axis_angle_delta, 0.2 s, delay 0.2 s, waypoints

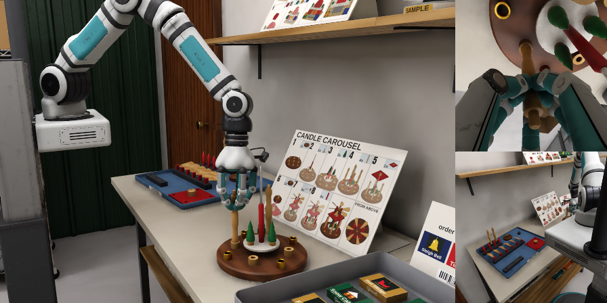R 409 -447 142, -10 -12 -99, -63 -76 16, 8, tips 0 -11 146, 11 -3 147, 7 10 147, -8 10 147, -12 -4 146. Base. Camera -14 -1367 506, 39 89 -22, 91 -41 -2

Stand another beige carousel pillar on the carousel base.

position: 0.1 0.0 0.0; rotation: -0.95 -0.30 -0.01 0.7; gripper: 1.7; thumb: 0.0 -0.6 0.0; index: 0.6 -0.2 -0.1; middle: 0.4 0.5 0.0; ring: -0.3 0.4 0.0; little: -0.6 -0.2 0.0
base: 0.0 -0.1 0.0
